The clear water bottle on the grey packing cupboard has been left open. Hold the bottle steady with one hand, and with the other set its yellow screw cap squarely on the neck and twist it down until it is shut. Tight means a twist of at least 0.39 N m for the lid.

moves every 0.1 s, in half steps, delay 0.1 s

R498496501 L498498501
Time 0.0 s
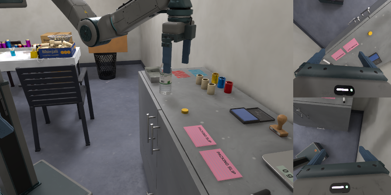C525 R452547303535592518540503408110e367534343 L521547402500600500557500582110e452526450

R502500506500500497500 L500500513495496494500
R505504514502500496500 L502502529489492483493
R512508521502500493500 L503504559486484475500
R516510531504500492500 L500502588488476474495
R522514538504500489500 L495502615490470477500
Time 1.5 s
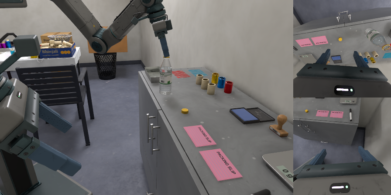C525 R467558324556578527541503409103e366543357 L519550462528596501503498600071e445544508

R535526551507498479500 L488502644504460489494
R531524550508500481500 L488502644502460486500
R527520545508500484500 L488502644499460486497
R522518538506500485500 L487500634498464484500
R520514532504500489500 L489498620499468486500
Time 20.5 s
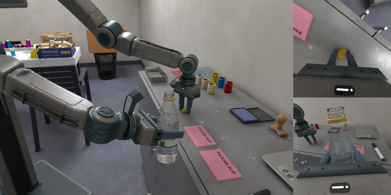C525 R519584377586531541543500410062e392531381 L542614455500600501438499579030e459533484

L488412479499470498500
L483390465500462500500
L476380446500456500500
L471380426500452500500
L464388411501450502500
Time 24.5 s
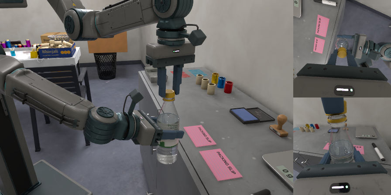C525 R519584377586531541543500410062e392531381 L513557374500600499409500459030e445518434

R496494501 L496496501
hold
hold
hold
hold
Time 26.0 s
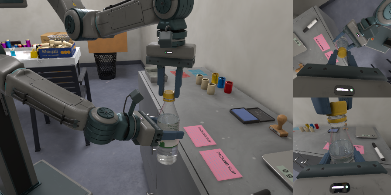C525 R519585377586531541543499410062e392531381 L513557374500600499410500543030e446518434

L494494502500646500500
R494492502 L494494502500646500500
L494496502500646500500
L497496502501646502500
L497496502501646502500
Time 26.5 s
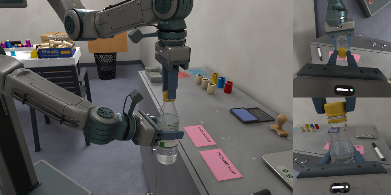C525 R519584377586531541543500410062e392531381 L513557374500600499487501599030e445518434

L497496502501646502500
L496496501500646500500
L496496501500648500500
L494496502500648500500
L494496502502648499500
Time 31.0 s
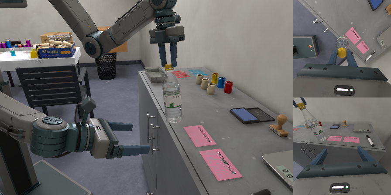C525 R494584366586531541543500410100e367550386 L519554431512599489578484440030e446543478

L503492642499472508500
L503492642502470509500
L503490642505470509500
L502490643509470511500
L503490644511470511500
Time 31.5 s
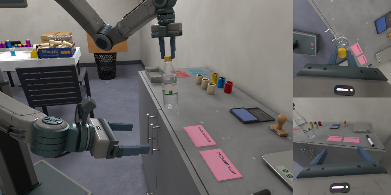C525 R494584366586531541543500410100e367550386 L521553459508599490590489457030e450540509

L503492644513470513500
L505490643511470511500
L503492642510470510500
L505490640508472507500
L504494636505472504500
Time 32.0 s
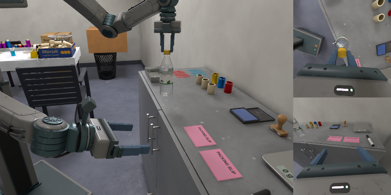C525 R494584366586531541543500410100e367550386 L523553488501600499597499476030e452530534

L505504620503476500500
L502520597502482499500
L500534566
L501540540500494500500
L500538520
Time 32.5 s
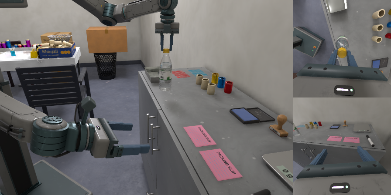C525 R494584366586531541543500410100e367550386 L524558508500600500599500489030e449517555

L499530508
L495518504
hold
hold
hold
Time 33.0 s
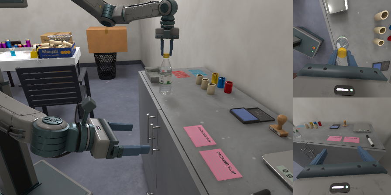C525 R494584366586531541543500410100e368550386 L525563510500600500599500490030e447518556

hold
hold
hold
hold
hold
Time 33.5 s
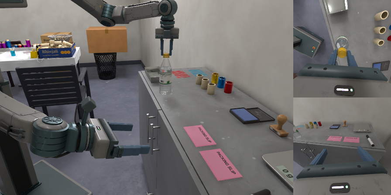C525 R494584366586531541543500410100e368550386 L524563510500600500599500490030e447518556

R496496498
hold
hold
L497494500
hold
hold
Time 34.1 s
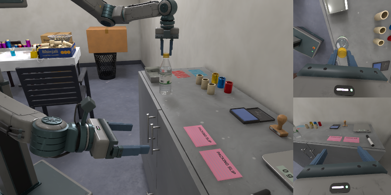C525 R493584366586531541543500410100e367550386 L524563510500600500599500490030e447518556

hold
R497496500
hold
hold
hold
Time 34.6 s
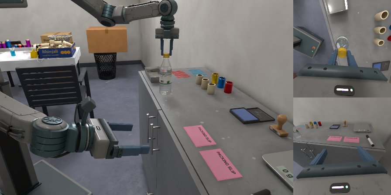C525 R494584366586531541543500410100e367550386 L525563510500600500599500490030e447518556

L496496501500500500535
hold
hold
hold
hold
hold
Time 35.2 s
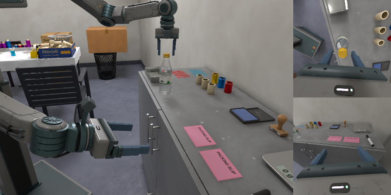C525 R493584366586531541543500410100e368550386 L524563510500600500599500490065e447518556

L499492498502500499500
L499476498504500492500
L499456498507500487500
L489432496511500479500
L477418490514500472500
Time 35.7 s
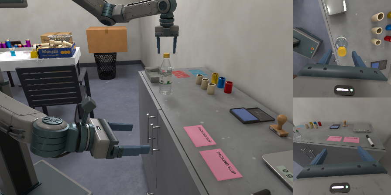C525 R494584366586531541543500410100e368550386 L525559510504600503599496490065e447517557

L457412480516500465500
L441416473517500464500
L431424467517500467500
L431434467515500471500
L442448471512500476500
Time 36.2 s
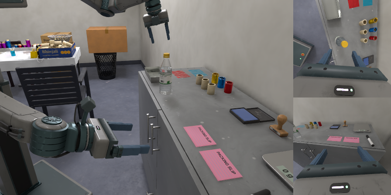C525 R493584366586531541543500410100e368550386 L516544506527595514596475488065e445506567

L457460480508500481500
L473476488
L484486495
hold
hold
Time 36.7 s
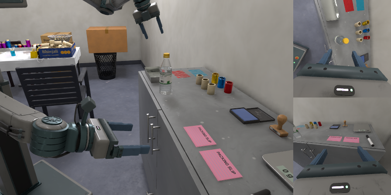C525 R494584366586531541543500410100e368550386 L509538503536592518593466487065e444504569

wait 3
L497498500
hold
L497498500
hold
hold
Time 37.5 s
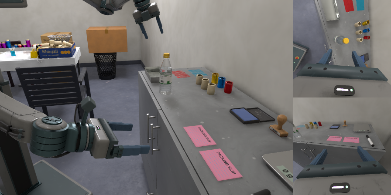C525 R494584366586531541543500410100e368550386 L509538502536592518593466487065e444504569

hold
hold
hold
hold
hold
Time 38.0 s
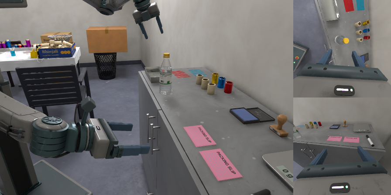C525 R494584366586531541543500410100e368550386 L509538502536592518593466487065e444504569

hold
hold
hold
hold
hold
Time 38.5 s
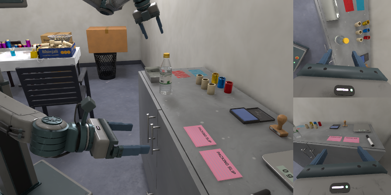C525 R494584366586531541543500410100e368550386 L509538502536592518593466487065e444504569

done
